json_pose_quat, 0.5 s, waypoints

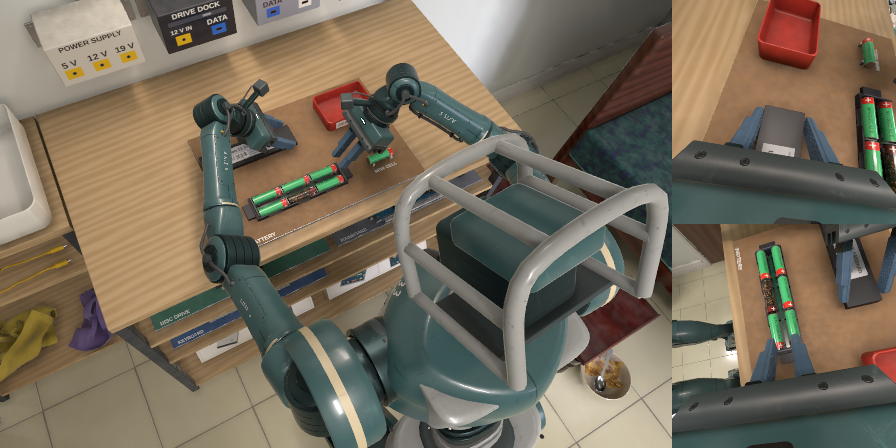R 476 -50 879, 1 57 -82, 100 -2 0, 21. L 623 20 829, -1 -70 -71, -100 1 0, 56. Base. Camera -32 296 1751, 38 -26 -89, -48 -88 6
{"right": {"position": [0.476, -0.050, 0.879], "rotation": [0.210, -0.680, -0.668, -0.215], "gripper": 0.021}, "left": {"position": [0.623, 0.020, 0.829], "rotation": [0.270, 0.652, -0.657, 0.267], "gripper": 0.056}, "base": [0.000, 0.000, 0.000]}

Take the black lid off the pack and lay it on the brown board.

{"right": {"rotation": [0.209, -0.680, -0.669, -0.215]}, "left": {"position": [0.623, 0.020, 0.828], "gripper": 0.072}}
